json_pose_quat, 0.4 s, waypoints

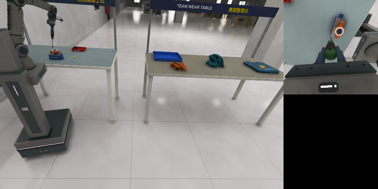R 466 -184 1126, -2 23 -97, -99 -12 -1, 31. Base. Camera -1375 -693 1476, 80 -24 -55, -25 -97 6
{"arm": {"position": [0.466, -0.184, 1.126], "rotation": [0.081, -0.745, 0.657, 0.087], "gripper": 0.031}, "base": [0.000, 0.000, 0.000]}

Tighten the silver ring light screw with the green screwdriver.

{"arm": {"position": [0.404, -0.208, 1.141], "rotation": [0.010, -0.866, 0.501, 0.012], "gripper": 0.022}}
